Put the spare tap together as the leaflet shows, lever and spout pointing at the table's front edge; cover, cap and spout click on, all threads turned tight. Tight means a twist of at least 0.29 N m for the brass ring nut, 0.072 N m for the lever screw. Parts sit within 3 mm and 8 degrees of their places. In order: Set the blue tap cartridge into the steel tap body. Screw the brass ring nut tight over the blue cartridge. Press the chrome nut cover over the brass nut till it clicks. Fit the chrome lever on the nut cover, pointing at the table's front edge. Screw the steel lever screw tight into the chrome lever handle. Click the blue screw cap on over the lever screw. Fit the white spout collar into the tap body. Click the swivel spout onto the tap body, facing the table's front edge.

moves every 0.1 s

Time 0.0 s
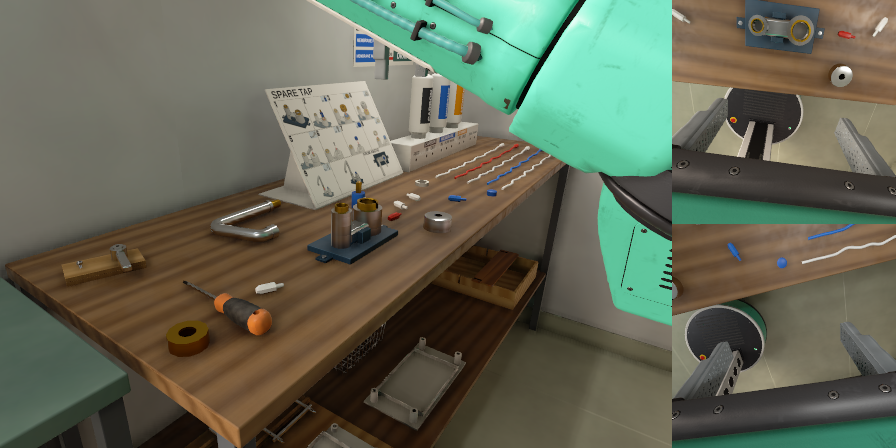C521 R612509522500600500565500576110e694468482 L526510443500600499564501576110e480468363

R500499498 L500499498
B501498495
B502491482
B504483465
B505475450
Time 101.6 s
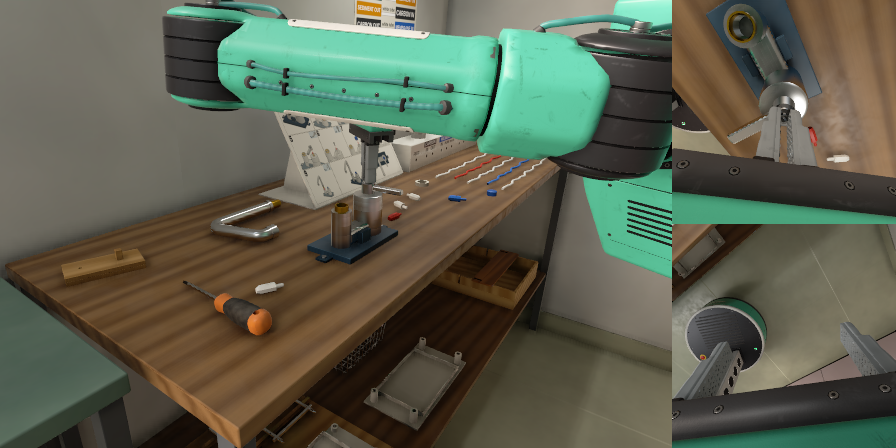C521 R686509532500600499588501548110e749468465 L515558459500600500481500598008e466501380

L500500497500561500500
L500500497500561500500
L500500497500561500500e500503501
L500500497501562500500
L500500497501562500500
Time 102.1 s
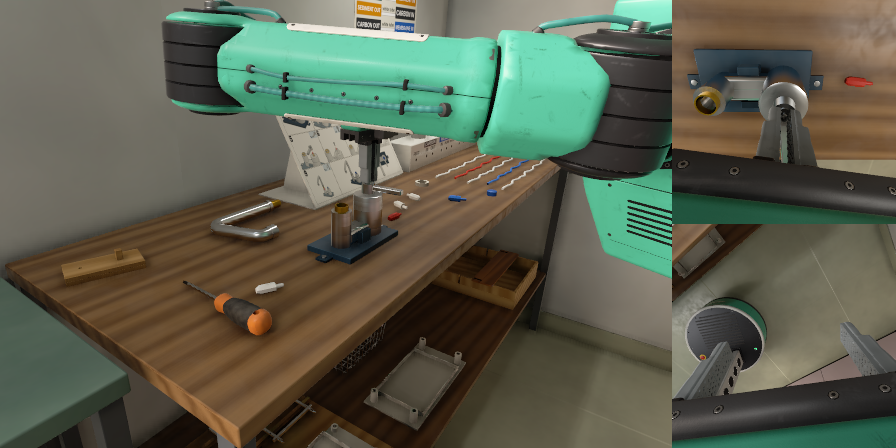C521 R686509532500600499588501548110e749468465 L515558459501600500580499561008e466502380

L500500498500562500500e500501501
L500500498500561501500
L500500498501561501500
L500500498501550500500
L500500498500527500500
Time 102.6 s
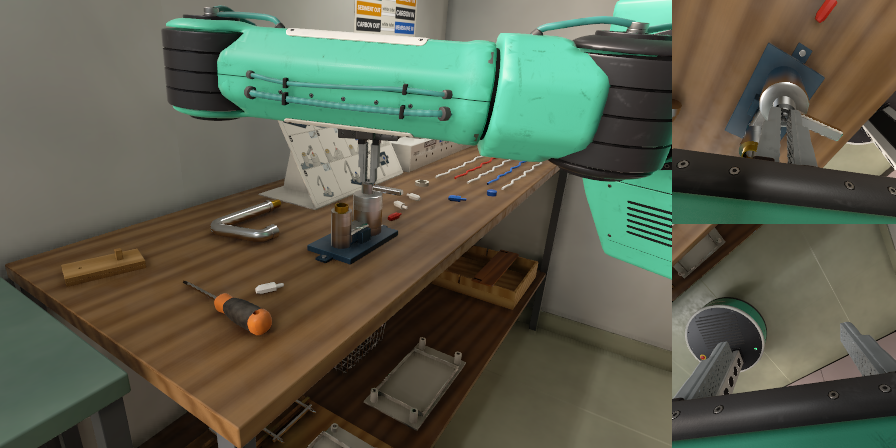C521 R686509531500600499588501548110e749468465 L515558459500600500595500467008e466503380

hold
hold
L500500498500501500510
L500500498500501500506
L500500498
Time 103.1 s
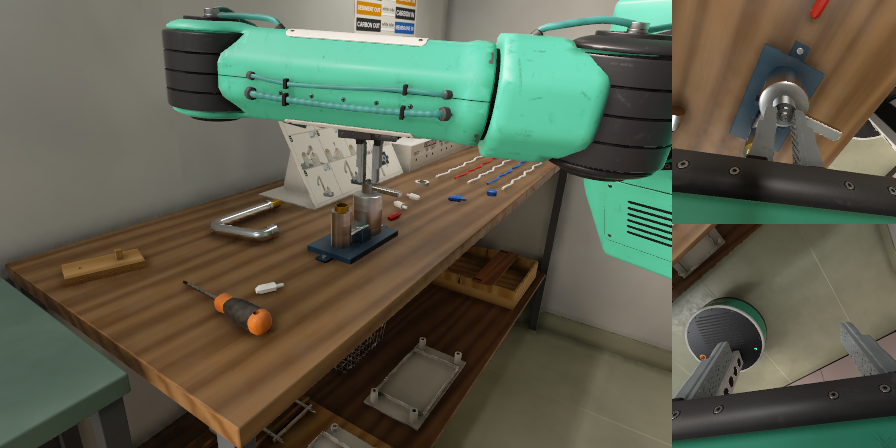C521 R686509531500600499588501548110e749468465 L515559459500600500593500464016e466503380

hold
L500499498500497500497
L500499498500479499500e501497501
L500499499500458499500
L500499499500446499500
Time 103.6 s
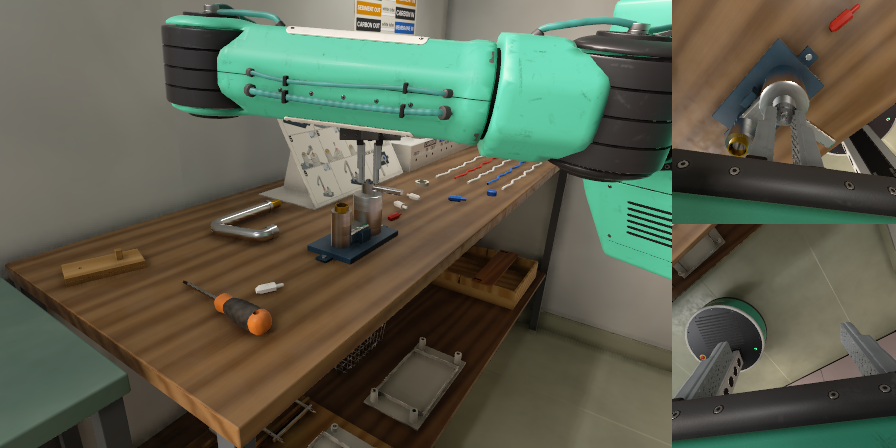C521 R686509531500600499588501548110e749468465 L515559459501600500600499505016e466503379

L500499499500444500500
L500499499500444500500e501495502
L500499499500444499500
L500499499500443499500
L500500499500443499500
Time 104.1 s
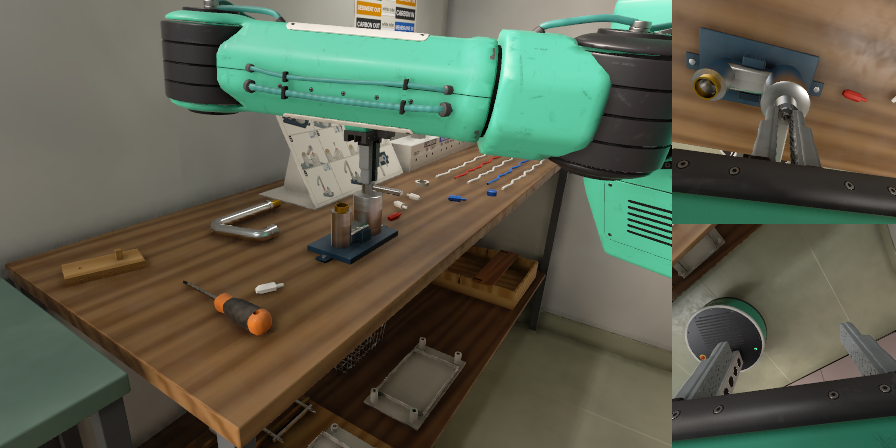C521 R686509531500600499588501548110e749468465 L515558459501600500546500589013e466502379

L500500499499444500500e500497501
L500500499499444500500
L499500499500443499500
L499500499500444499500
L499500498500444500500e501495501
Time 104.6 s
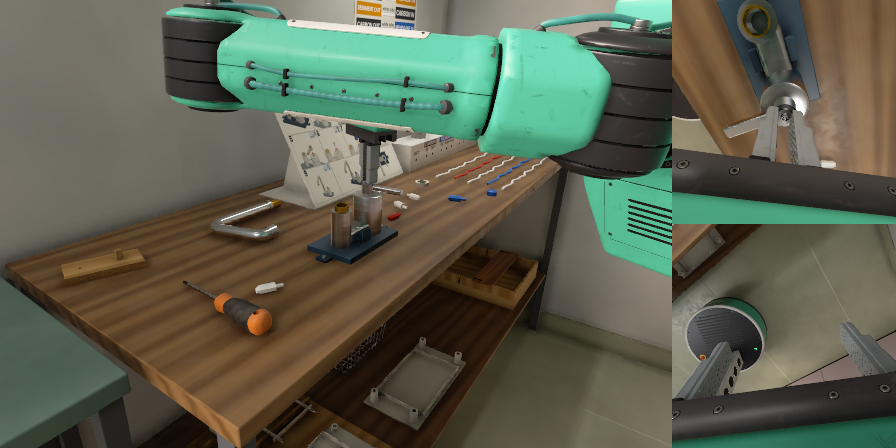C521 R686509531500600499588501548110e749468465 L515558459501600500456500590013e466501379

L500500498499443500500
L500500498499443499500
L500500499500444499500
L500500498500444500500e500497500
L500500498500446500500
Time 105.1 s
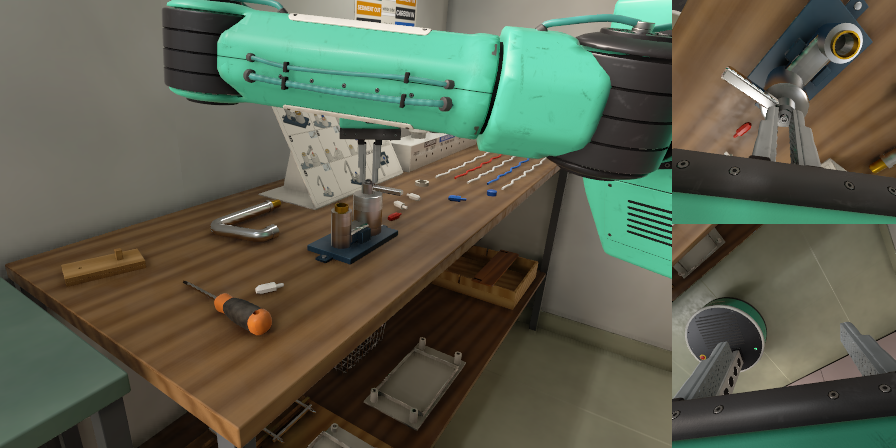C521 R686509531500600499588501548110e749468465 L515558459500600500400500498012e466499379

L500500498500464500500
L500500499500486500488
hold
hold
hold
L500500499500503499500
